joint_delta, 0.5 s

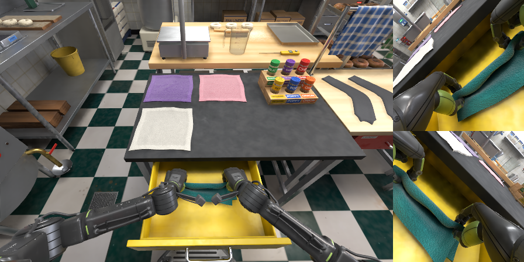R joints 1 33 -44 115 -5 -62 47, 374 -130 735, 7 0 -100, 98 16 7, 5, tips 16 39 123, 23 60 124, 6 58 124, -10 43 56, -22 42 51. L joints 22 31 -72 111 -9 -72 69, 371 62 732, 8 1 -100, -99 15 -8, 5, tips 16 -39 123, 24 -60 125, 7 -59 125, -10 -43 56, -22 -42 51. Torso joints 445. Base. Head 0 50. Camera 98 0 1410, 64 0 -77, 0 -100 0

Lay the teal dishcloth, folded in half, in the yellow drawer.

R508496501485505508497495t501511496i499495498m499495498r500500500l501499500 L504495503484504511497495t501487495i498508498m499507497r500500500l501501500 B500500500
